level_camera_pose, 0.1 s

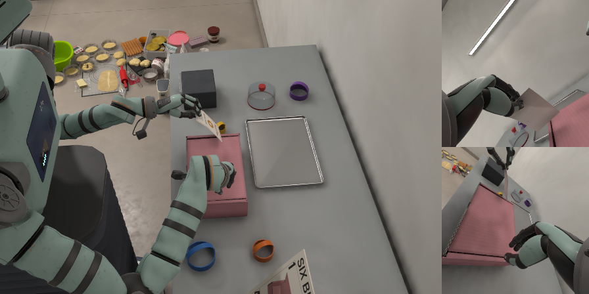R -12 935 692, 0 100 0, 48 0 88, 13, tips 13 27 104, 17 52 105, 3 54 105. L -85 889 914, 77 64 6, -62 76 -19, 0, tips 13 -37 103, 18 -45 104, 4 -45 104. Base. Camera 1880, -1 75 66, 100 2 0
R497734423500600500548500588013t500500500i500500500m500500500 L479722479577564506438576481000t500500500i500500500m500500500 B500500500

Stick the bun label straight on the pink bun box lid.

R497734423500600500548500588016t499498501i500503501m500500501 Lt503487494i499511495m500506497
